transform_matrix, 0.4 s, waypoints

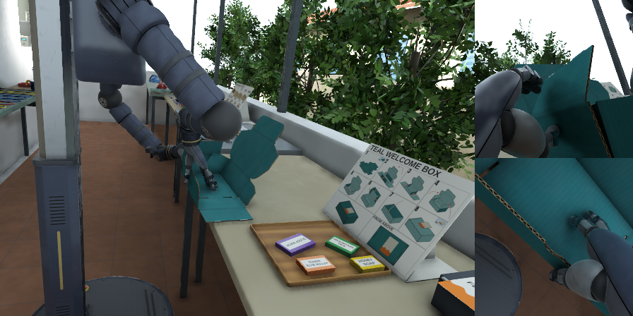R 263 -50 834, -47 -6 -88, 88 10 -47, 79, tips 13 59 121, 23 143 98, 6 163 88, -19 146 97, -40 123 85. L 351 119 863, 43 -85 -31, -42 12 -90, 64, tips 7 -40 119, 13 -120 113, 0 -117 124, -15 -122 115, -32 -112 97. Base. Camera 36 -1048 1234, 37 89 -28, 93 -35 11
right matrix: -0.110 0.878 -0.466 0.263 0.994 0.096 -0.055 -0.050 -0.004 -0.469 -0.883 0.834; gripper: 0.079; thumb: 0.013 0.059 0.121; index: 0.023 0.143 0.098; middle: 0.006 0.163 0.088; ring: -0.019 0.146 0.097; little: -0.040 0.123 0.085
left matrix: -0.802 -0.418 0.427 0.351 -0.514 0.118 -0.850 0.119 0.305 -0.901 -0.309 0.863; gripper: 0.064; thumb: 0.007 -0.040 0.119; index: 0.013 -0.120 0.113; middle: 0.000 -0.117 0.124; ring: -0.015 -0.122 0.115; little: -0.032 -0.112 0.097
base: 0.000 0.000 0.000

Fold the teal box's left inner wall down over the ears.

right matrix: -0.130 0.839 -0.529 0.261 0.991 0.112 -0.067 -0.050 0.003 -0.533 -0.846 0.828; gripper: 0.065; thumb: 0.013 0.065 0.118; index: 0.027 0.141 0.100; middle: 0.010 0.156 0.098; ring: -0.017 0.144 0.100
left matrix: -0.569 -0.667 0.481 0.359 -0.545 -0.132 -0.828 0.127 0.616 -0.733 -0.289 0.860; gripper: 0.065; thumb: 0.022 -0.038 0.120; index: 0.011 -0.121 0.113; middle: 0.001 -0.116 0.124; ring: -0.014 -0.122 0.115
